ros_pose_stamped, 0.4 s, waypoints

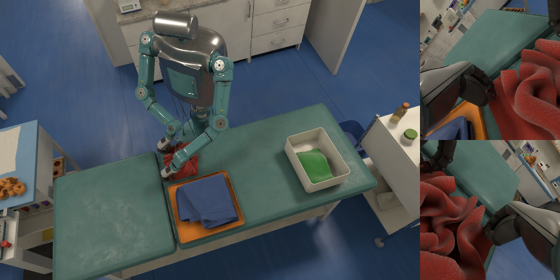R 455 28 711, -5 4 -100, 76 -65 -6, 0, tips 17 48 118, 20 56 122, 4 60 122. L 595 153 712, -4 5 -100, -76 65 6, 2, tips 14 -43 120, 21 -59 123, 4 -60 122. Base. Camera 1069 813 2253, -44 -32 -84, -49 87 -7
right_pose: {position: {x: 0.4550, y: 0.0279, z: 0.7111}, orientation: {x: -0.909, y: -0.416, z: 0.013, w: 0.029}}
right_gripper: {position: 0.0000}
right_thumb: {thumb_x: 0.0170, thumb_y: 0.0477, thumb_z: 0.1178}
right_index: {index_x: 0.0203, index_y: 0.0556, index_z: 0.1219}
right_middle: {middle_x: 0.0041, middle_y: 0.0602, middle_z: 0.1223}
left_pose: {position: {x: 0.5947, y: 0.1529, z: 0.7122}, orientation: {x: 0.417, y: -0.909, z: -0.030, w: 0.010}}
left_gripper: {position: 0.0017}
left_thumb: {thumb_x: 0.0143, thumb_y: -0.0427, thumb_z: 0.1196}
left_index: {index_x: 0.0206, index_y: -0.0590, index_z: 0.1228}
left_middle: {middle_x: 0.0039, middle_y: -0.0598, middle_z: 0.1222}
base: {forward: 0.0000, left: 0.0000, turn_left: 0.000}

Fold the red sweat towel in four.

right_pose: {position: {x: 0.4511, y: 0.0312, z: 0.7090}, orientation: {x: -0.909, y: -0.415, z: 0.018, w: 0.040}}
right_thumb: {thumb_x: 0.0180, thumb_y: 0.0603, thumb_z: 0.1128}
right_index: {index_x: 0.0202, index_y: 0.0426, index_z: 0.1173}
right_middle: {middle_x: 0.0040, middle_y: 0.0519, middle_z: 0.1209}
left_pose: {position: {x: 0.5889, y: 0.1570, z: 0.7085}, orientation: {x: 0.416, y: -0.908, z: -0.042, w: 0.017}}
left_gripper: {position: 0.0002}
left_thumb: {thumb_x: 0.0188, thumb_y: -0.0619, thumb_z: 0.1120}
left_index: {index_x: 0.0199, index_y: -0.0443, index_z: 0.1180}
left_middle: {middle_x: 0.0048, middle_y: -0.0536, middle_z: 0.1215}
base: {forward: -0.0002, left: 0.0002, turn_left: 0.000}
